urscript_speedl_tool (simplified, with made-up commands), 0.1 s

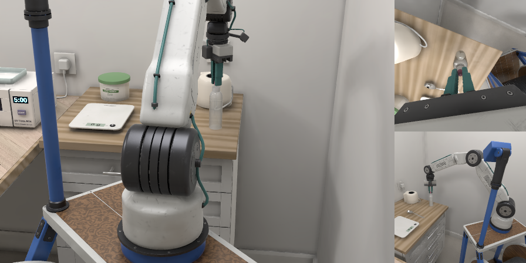R 65 506 1604, 0 100 0, 44 0 -90, 11. Camera 665, 0 39 92, 100 -1 0

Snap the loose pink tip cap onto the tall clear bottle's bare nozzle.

speedl(in_tool([0.000, 0.000, -0.005, 0.00, 0.00, 0.00]), a=5)
rq_move(255)
